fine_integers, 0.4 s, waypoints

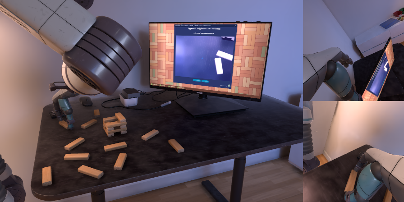R 297 65 22, 0 -1 -100, -24 97 -1, 46, tips 22 12 153, 21 102 155, 9 54 86. L 814 33 599, 0 0 -100, -100 0 0, 119, tips 21 14 152, 30 -130 154, 6 -130 154. Camera 142 -918 424, 47 82 -32, 86 -50 -1
29660,6518,2169,3727,-31149,131,4601,2172,1177,15331,2139,10223,15456,875,5414,8632,81403,3282,59914,22166,-22201,-31,11900,2142,1351,15194,2992,-12961,15359,578,-13013,15447

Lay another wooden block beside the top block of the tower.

31845,4122,5842,2753,-31262,136,3097,2178,2254,15315,2237,9152,15431,876,5414,8050,81399,3273,59928,22168,-22201,-30,11900,2134,1348,15195,2995,-12956,15361,578,-13007,15449
